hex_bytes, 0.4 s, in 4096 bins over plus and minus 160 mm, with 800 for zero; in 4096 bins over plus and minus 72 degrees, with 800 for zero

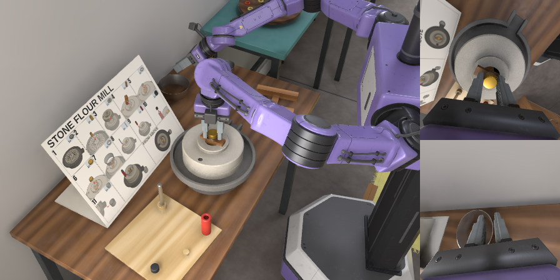R -110 993 1315, -77 64 4, 25 24 94, 22. L 11 905 890, 1 100 0, 99 -1 -17, 31. Camera 1065, 0 72 69, 100 0 0

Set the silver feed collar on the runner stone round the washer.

7DD800830800800800C4B7F47FE79B80180F7EE883
